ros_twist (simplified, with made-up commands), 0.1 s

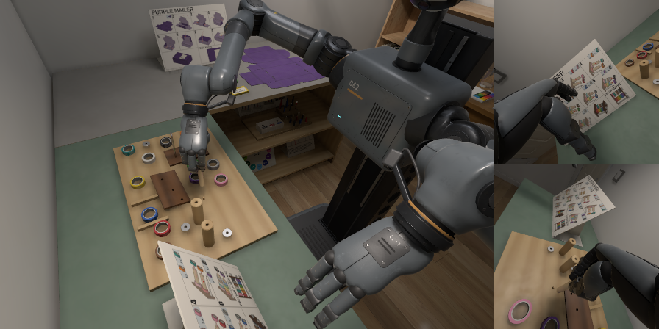R 581 -101 152, 2 0 -100, 50 87 1, 4, tips 17 35 123, 24 53 124, 6 58 124, -13 40 64. L 499 322 269, 0 0 -100, -100 0 0, 96, tips 17 13 122, 29 -106 123, 6 -107 125, -18 -107 121. Base. Camera 707 388 660, -34 -62 -71, -90 44 5

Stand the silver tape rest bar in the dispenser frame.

right_twist: {linear: {x: -0.062, y: -0.218, z: 0.129}, angular: {x: 0.00, y: 0.00, z: 0.00}}
right_gripper: {position: 0.000}
right_thumb: {thumb_x: 0.000, thumb_y: 0.000, thumb_z: 0.000}
right_index: {index_x: 0.000, index_y: 0.000, index_z: 0.000}
right_middle: {middle_x: 0.000, middle_y: 0.000, middle_z: 0.000}
right_ring: {ring_x: 0.000, ring_y: 0.000, ring_z: -0.018}
left_twist: {linear: {x: 0.000, y: 0.000, z: 0.000}, angular: {x: 0.00, y: 0.00, z: 0.00}}
left_gripper: {position: 0.096}
left_thumb: {thumb_x: 0.000, thumb_y: 0.000, thumb_z: 0.000}
left_index: {index_x: 0.000, index_y: 0.000, index_z: 0.000}
left_middle: {middle_x: 0.000, middle_y: 0.000, middle_z: 0.000}
left_ring: {ring_x: 0.000, ring_y: 0.000, ring_z: 0.000}
cmd_vel: {linear: {x: 0.000, y: 0.000}, angular: {z: 0.00}}
